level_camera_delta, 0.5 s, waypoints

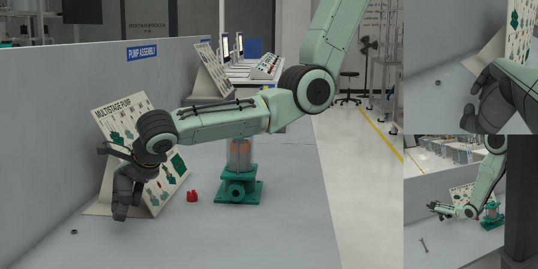R -197 408 1090, -27 96 -6, -22 -1 97, 11, tips 22 35 129, 23 78 130, 8 53 90, -13 48 79. Base. Camera 448, 0 20 98, 100 1 0

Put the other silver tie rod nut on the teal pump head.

R502499500500501500499t500500500i499500500m500500499r500500500 B579500500
